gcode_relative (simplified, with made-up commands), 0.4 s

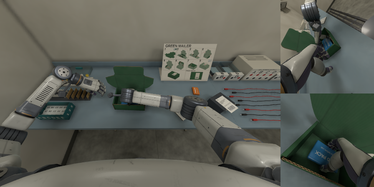R 539 77 30, 0 0 -100, 100 -4 0, 75, tips 15 3 125, 21 92 126, 4 93 125, -12 93 122, -27 90 109. L 519 273 128, 20 -1 -98, 4 100 0, 33, tips 15 -23 124, 21 -71 125, 4 -71 125, -13 -72 121, -27 -73 109. Base. Head 0 52. Camera 126 0 636, 62 0 -79, 0 -100 0

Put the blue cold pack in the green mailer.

T1 G91 G1 X0.1 Y-0.6 Z-8.7 A0.0 B0.0 C0.0 S60.3
T1 M100 (thumb) 1.1 -0.2 -0.9
T1 M100 (index) 0.3 1.3 -0.7
T1 M100 (middle) -1.3 -0.4 0.1
T2 G91 G1 X0.0 Y0.0 Z0.0 A0.0 B0.0 C0.0 S33.3
